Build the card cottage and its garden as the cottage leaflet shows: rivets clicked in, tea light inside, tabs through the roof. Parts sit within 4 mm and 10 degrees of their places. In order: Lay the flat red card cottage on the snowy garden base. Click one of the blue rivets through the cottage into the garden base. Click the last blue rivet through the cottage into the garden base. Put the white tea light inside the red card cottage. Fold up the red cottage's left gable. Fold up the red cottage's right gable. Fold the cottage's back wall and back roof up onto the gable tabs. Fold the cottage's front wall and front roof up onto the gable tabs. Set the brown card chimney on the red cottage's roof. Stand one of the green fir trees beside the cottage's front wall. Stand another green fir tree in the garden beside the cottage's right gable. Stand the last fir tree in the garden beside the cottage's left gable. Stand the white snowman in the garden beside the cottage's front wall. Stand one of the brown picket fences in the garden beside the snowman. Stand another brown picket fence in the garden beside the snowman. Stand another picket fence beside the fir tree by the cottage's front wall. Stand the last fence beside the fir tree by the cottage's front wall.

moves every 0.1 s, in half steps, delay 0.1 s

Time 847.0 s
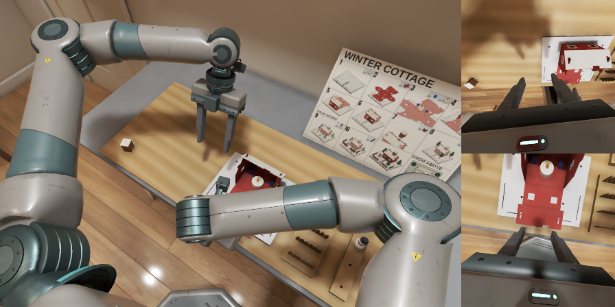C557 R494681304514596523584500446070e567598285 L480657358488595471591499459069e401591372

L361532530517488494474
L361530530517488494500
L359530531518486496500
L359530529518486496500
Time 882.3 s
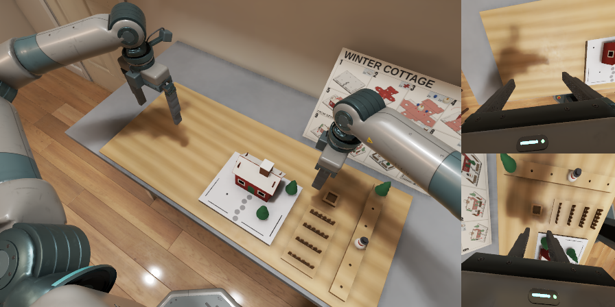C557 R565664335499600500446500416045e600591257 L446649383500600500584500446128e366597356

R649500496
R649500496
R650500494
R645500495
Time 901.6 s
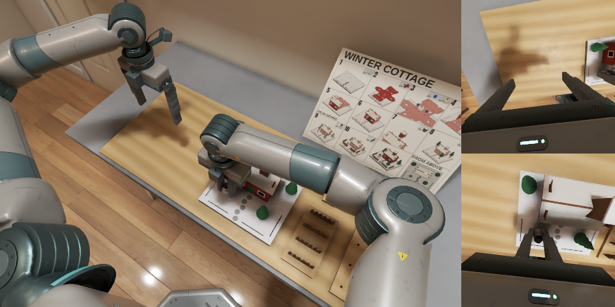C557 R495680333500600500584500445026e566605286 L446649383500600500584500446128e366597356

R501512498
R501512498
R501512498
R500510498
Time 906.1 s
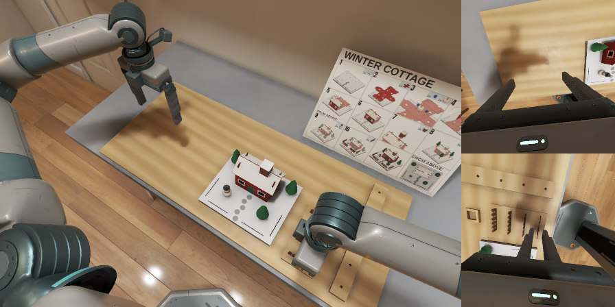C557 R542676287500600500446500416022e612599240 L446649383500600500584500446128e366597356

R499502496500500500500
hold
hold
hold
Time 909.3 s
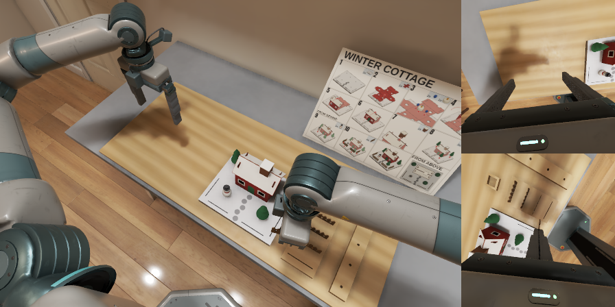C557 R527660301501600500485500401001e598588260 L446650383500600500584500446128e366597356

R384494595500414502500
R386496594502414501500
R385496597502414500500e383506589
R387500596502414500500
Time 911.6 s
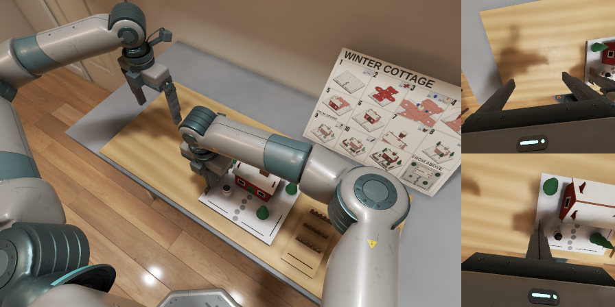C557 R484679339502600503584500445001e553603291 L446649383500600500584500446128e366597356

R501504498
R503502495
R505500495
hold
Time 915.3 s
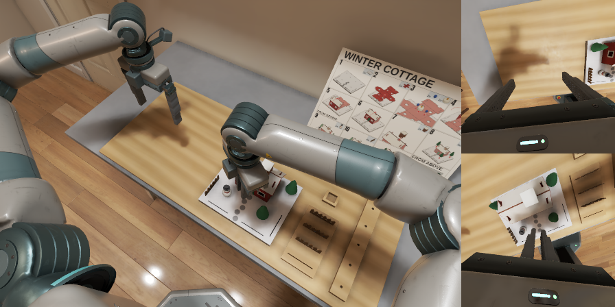C557 R511662321500600501533501405014e583592274 L446649383500600500584500446128e366597356

R619512419498582499500
R621512419498582499500
R619514419500582500500
R617520421500582500500e588506393
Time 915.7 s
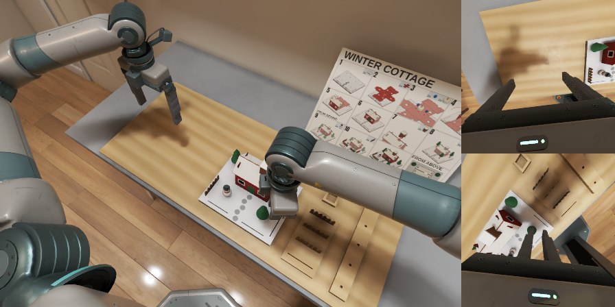C557 R530664308500600500488500401022e599592259 L446649383500600500584500446128e366597356

R610536425500576500500e580518395
R599552432498568500500e568526404
R574560448498550500500
R546560467498532499500
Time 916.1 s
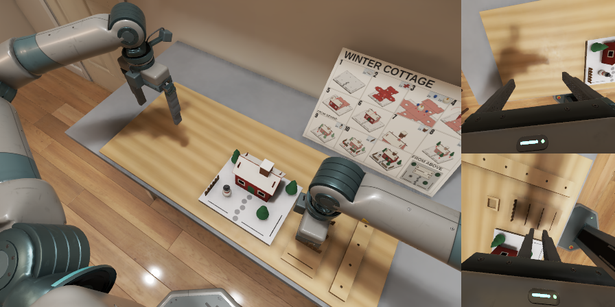C557 R546671298500600500452500412022e611595243 L446649383500600500584500446128e366597356

R523542482500516498500
hold
hold
hold
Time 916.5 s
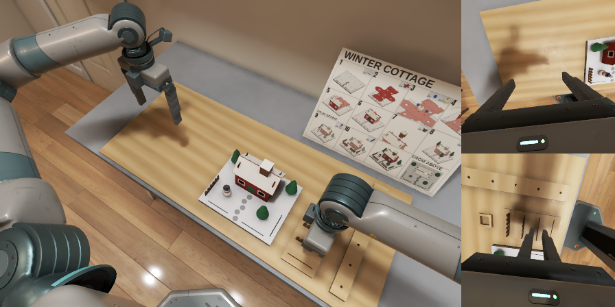C557 R549676296501600500446500416022e612599241 L446650383500600500584500446128e366597356

hold
hold
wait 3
R500512498
R501526498
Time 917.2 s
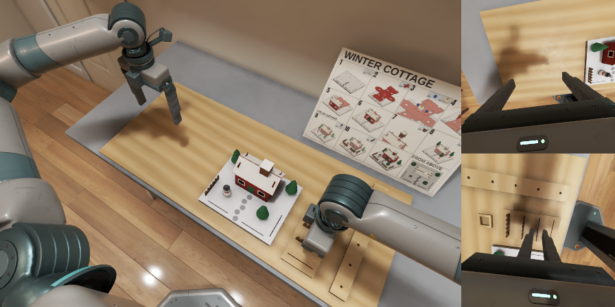C557 R549676296501600500446500416022e612599241 L446649383500600500584500446128e366597356

R501536498500500502500
R501536498
R500530498
R500524498
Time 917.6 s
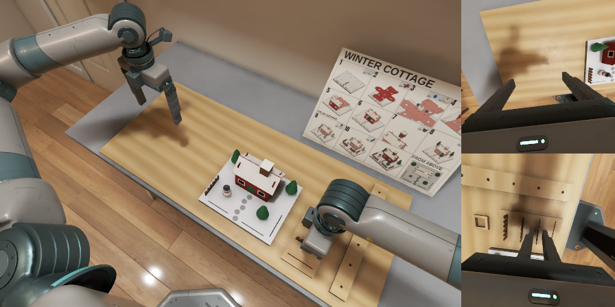C557 R549682296500600500446500416022e612603241 L446649383500600500584500446128e366597356

hold
hold
hold
hold
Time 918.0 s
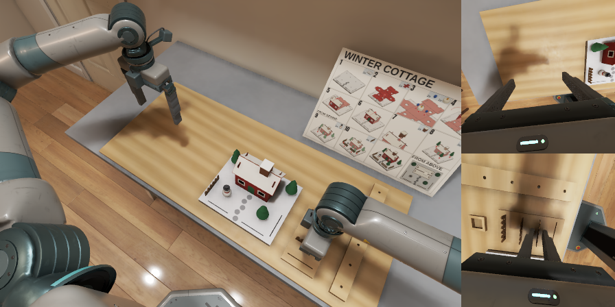C557 R549684296500600500446500416022e612604241 L446649383500600500584500446128e366597356

R499500496500500500478
hold
hold
hold
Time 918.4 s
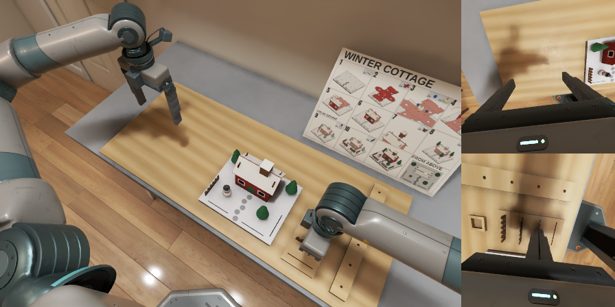C557 R549684296500600500446500416001e612604241 L446649383500600500584500446128e366597356

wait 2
R500474498
R498446499
R484410504
R468388512
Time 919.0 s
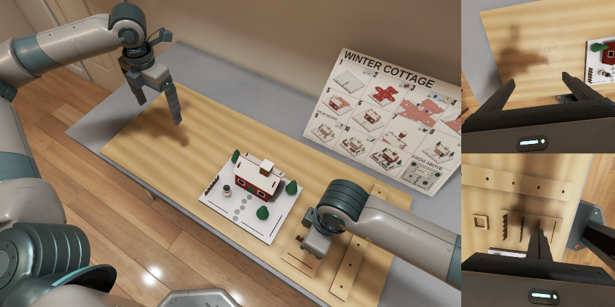C557 R548678296500600500446500416001e612600241 L446649383500600500584500446128e366597356

R434398526e458430557
R404422539e437442584
R378462549
R367492555
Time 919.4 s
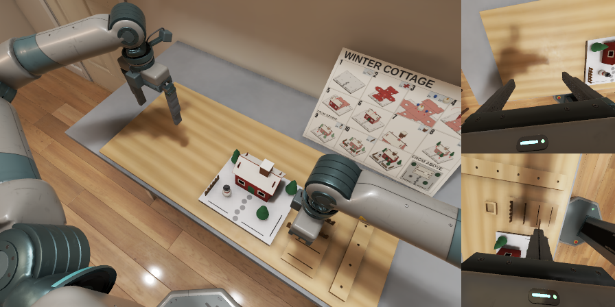C557 R536664302500600500446500416001e604591252 L446649383500600500584500446128e366597356

R361512557
R359520557
R357524558
R357528558
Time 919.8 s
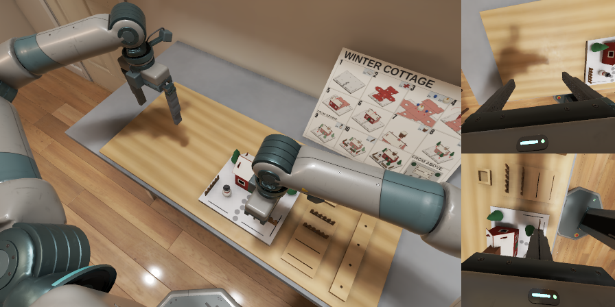C557 R514667312500600499446499416001e588592270 L446649383500600500584500446128e366597356

R361536557
R369544553
R395550541
R426552527
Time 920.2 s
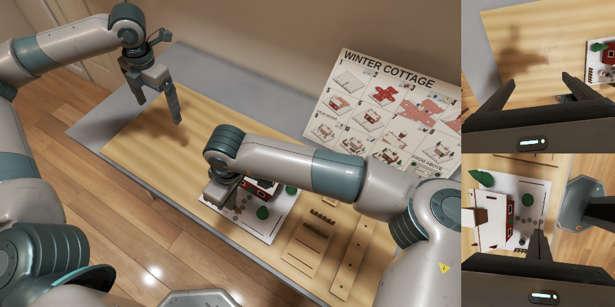C557 R493674321500600499446499416001e569597284 L446650383500600500584500446128e366597356

R460540515
hold
hold
hold
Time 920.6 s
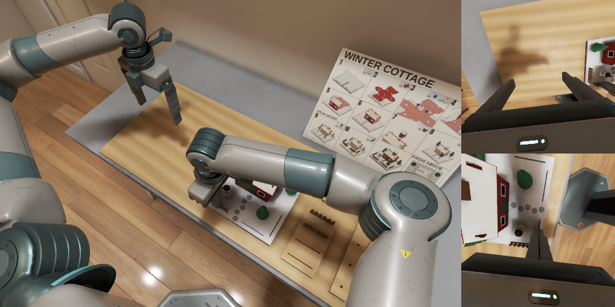C557 R488679323500600500446500416001e564600286 L446649383500600500584500446128e366597356

hold
hold
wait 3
R501502498496500493500
R503506497493500487500
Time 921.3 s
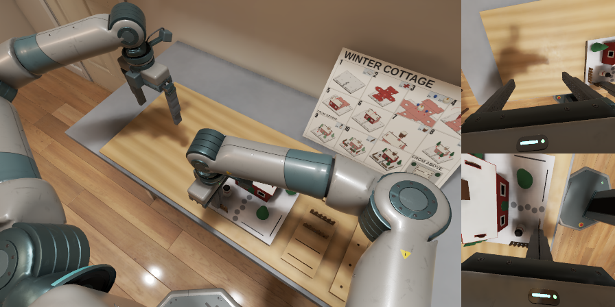C557 R488679323500600499446500416001e564600287 L446649383500600500584500446128e366597356

R501508498
R501506498496500493500
R501504496499500496500
hold
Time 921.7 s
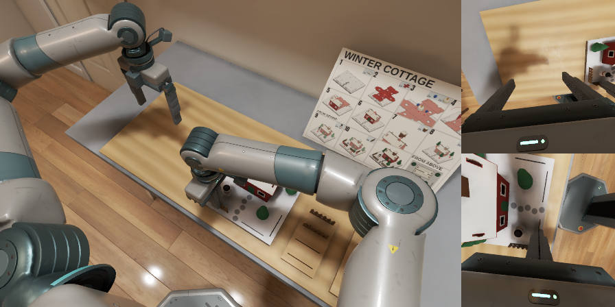C557 R489680323506600496446500416001e560600288 L446650383500600500584500446128e366597356

R499500494
R497498495
R497500495
hold
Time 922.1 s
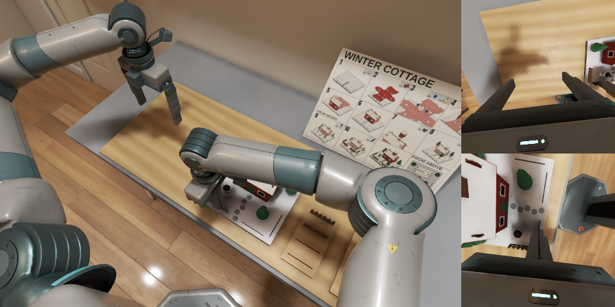C557 R489680323506600497446501416001e560600288 L446649383500600500584500446128e366597356

R496500499
R494502501
R496504501501500504500
R498508500504500507500
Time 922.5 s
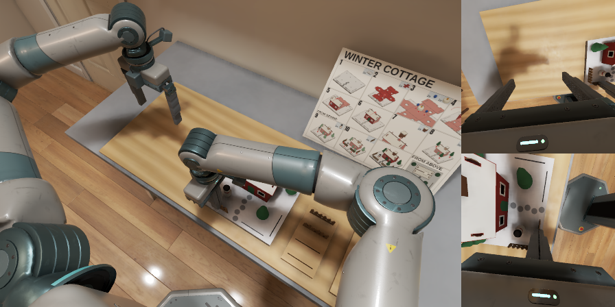C557 R488681323506600497446501416001e560600289 L446649383500600500584500446128e366597356

R501510498506500509500
R501512498507500511500
hold
hold
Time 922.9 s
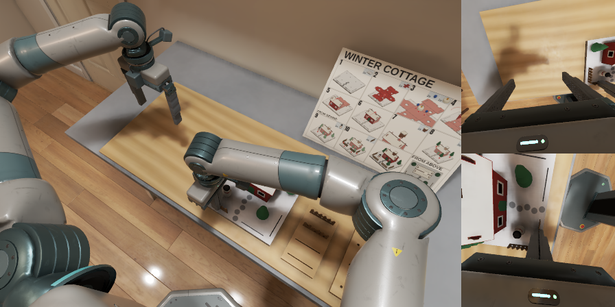C557 R488683323501600500446500416001e563602287 L446649383500600500584500446128e366597356

hold
hold
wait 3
R499500496500500500513
hold
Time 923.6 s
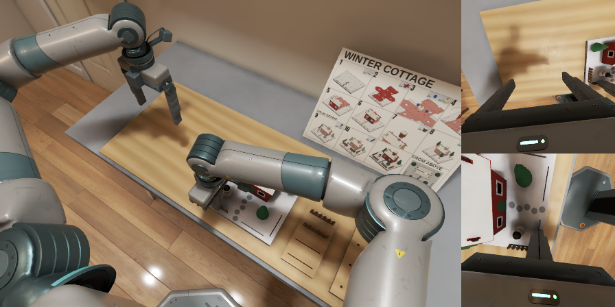C557 R488683323500600500446500416003e564603287 L446649383500600500584500446128e366597356

hold
R501498498
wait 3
R500476498
R501452498
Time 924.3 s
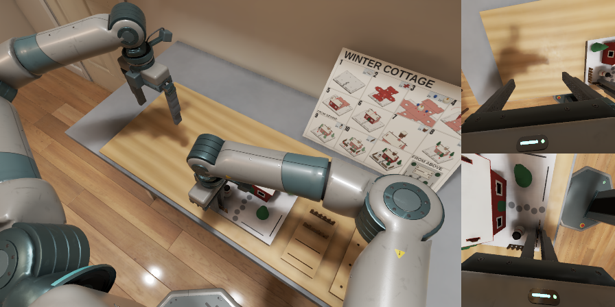C557 R488683323500600500446500416014e564602287 L446649383500600500584500446128e366597356

R511416495
R528394489e525430482
R557392481
R586408474
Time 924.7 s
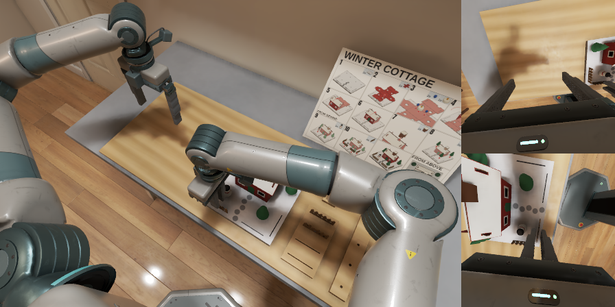C557 R491671322500600500445500416014e567593284 L446649383500600500584500446128e366597356

R614442468
R630472466
R637494462500500500500
R639506462500500500508
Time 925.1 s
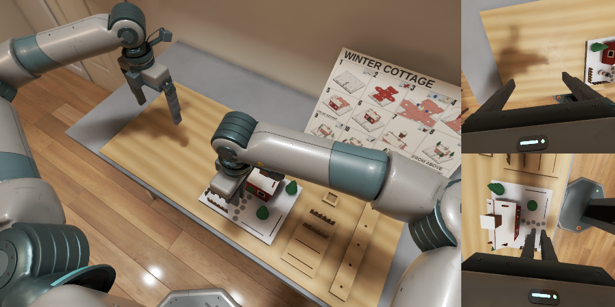C557 R508662318500600500446500416014e583589273 L446649383500600500584500446128e366597356

R639510462
R641514461
R641516461
R639524462
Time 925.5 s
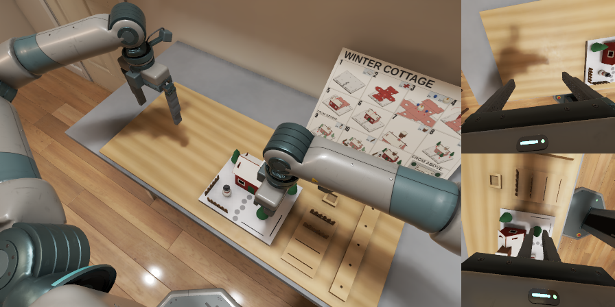C557 R530663312500600501446500416022e599592258 L446649383500600500584500446128e366597356

R631538463500500500500
R619554466
R589562475e543538439
R556562483
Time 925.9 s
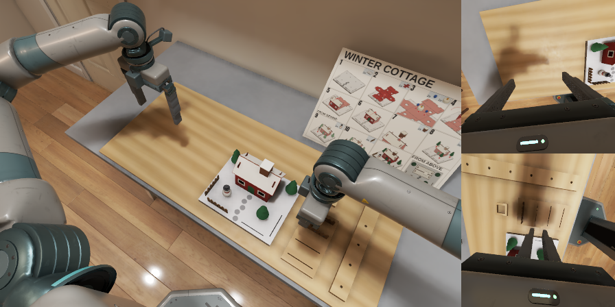C557 R550670307499600501446500416022e610598244 L446649383500600500584500446128e366597356

R527544492
hold
hold
hold
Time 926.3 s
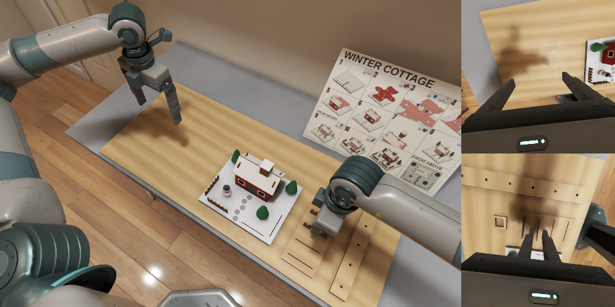C557 R555677306500600500446500416022e612601242 L446650383500600500584500446128e366597356

hold
hold
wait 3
R499516496
R499532496500498498500
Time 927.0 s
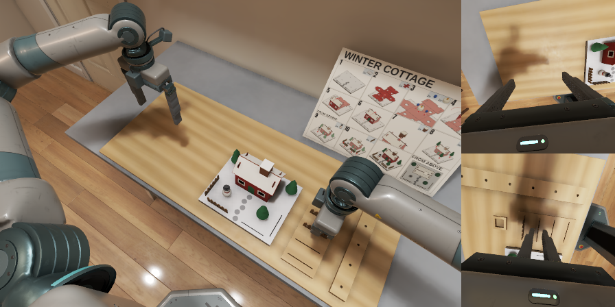C557 R555677306500600501446500416022e612601242 L446649383500600500584500446128e366597356

R499542496
R500538498
R500526498500500500500
hold
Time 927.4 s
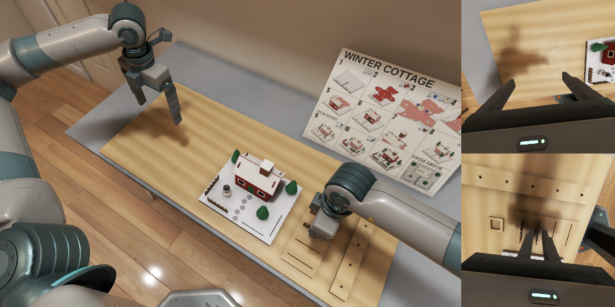C557 R555683305500600500446500416022e611605243 L446649383500600500584500446128e366597356

hold
hold
R501498498500500500478
hold
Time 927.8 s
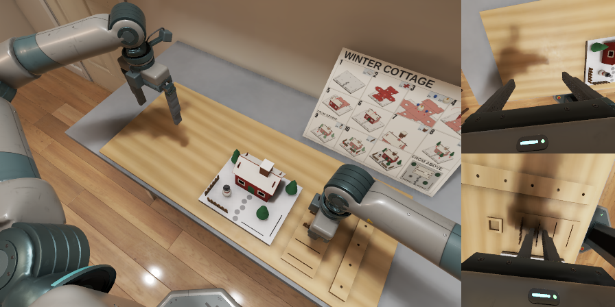C557 R555684305500600500446500416017e611605243 L446649383500600500584500446128e366597356

hold
hold
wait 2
R500476498
R497452497
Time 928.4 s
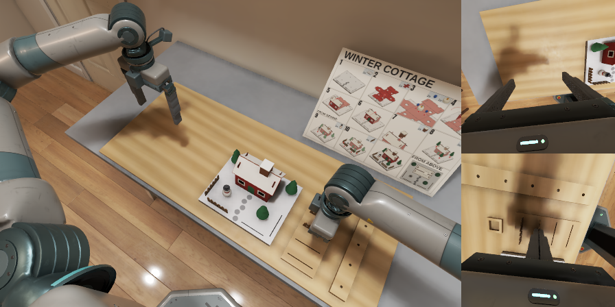C557 R555684305500600500446500416001e611605243 L446649383500600500584500446128e366597356

R481420498
R461404499
R424412499
R393432500e453450564
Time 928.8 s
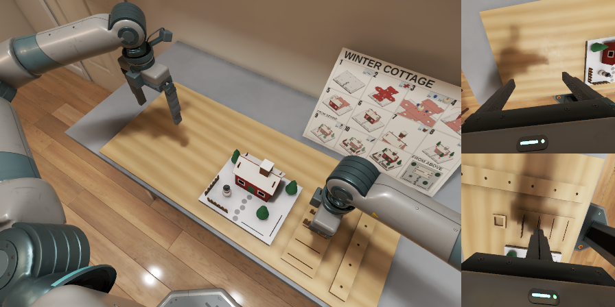C557 R552672306500600500446500416001e609597245 L446649383500600500584500446128e366597356

R370454499
R360470500
R356484500
R362498499
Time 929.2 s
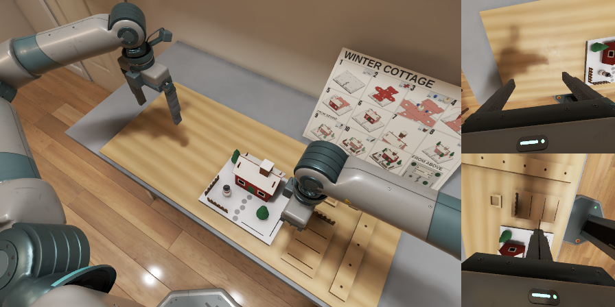C557 R532665306501600500446501416001e599591259 L446650383500600500584500446128e366597356

R387530498
R415562497
R450578497
R475576498
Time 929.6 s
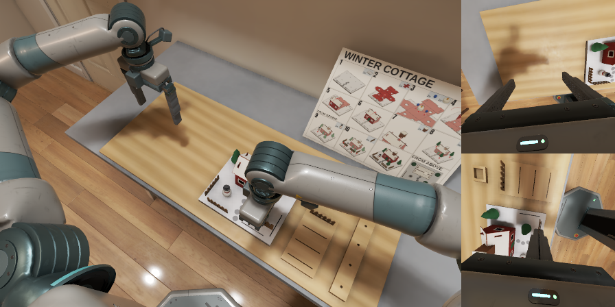C557 R515670307501600500446500416001e589596270 L446649383500600500584500446128e366597356

R491552498
hold
hold
hold
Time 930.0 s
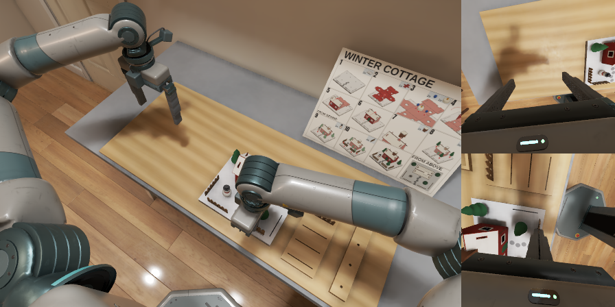C557 R513679307501600500446500416001e588600271 L446649383500600500584500446128e366597356

hold
hold
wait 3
R504502499497502495500
R504506499493502489500
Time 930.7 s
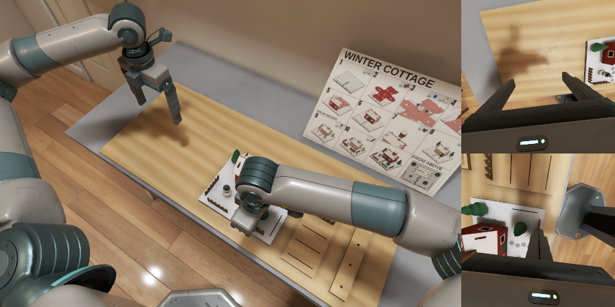C557 R513679307501600500446500416001e588600271 L446649383500600500584500446128e366597356

R504508499493502489500
R501506498
R501504496
hold
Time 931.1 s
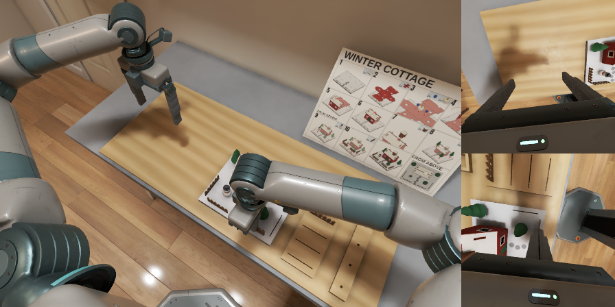C557 R513680307505600496445500416001e585600273 L446650383500600500584500446128e366597356

R498500492
R496500493
hold
R497500497
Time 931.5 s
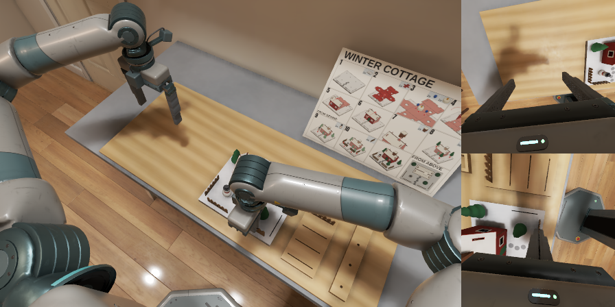C557 R513680307506600497445500416001e585600273 L446649383500600500584500446128e366597356

R496502499
R496502501
R497506503501500504500
R498508500504500507500
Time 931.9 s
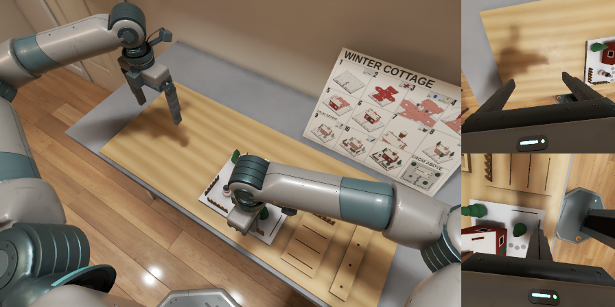C557 R513681307506600497445500416001e585600274 L446649383500600500584500446128e366597356

R501510498506500509500
R503510495507500511500
R503508497
hold
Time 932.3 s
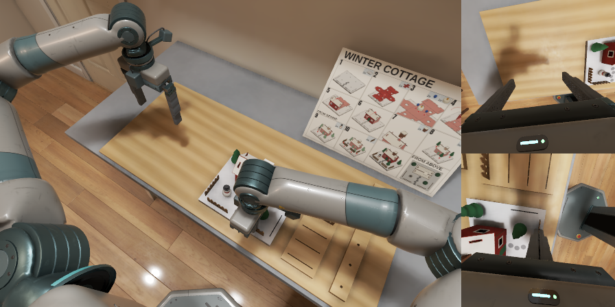C557 R513683307500600500445500416001e588603271 L446649383500600500584500446128e366597356

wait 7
R500500498
hold
hold
R500500498500500500513
hold
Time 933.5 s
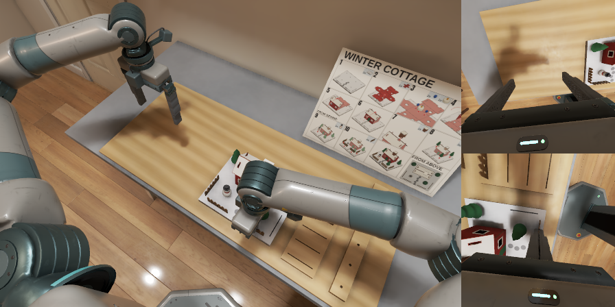C557 R513683307500600500445500416001e588604271 L446649383500600500584500446128e366597356

hold
hold
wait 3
R501480498
R501456498
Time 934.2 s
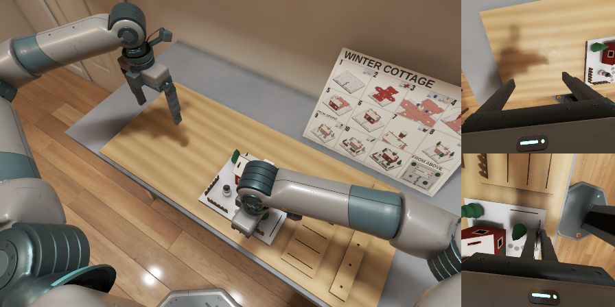C557 R513683307500600500445500416014e588603271 L446649383500600500584500446128e366597356

R501420498e501444496
R503398497e504430491
R518394500e509428484
R540410503
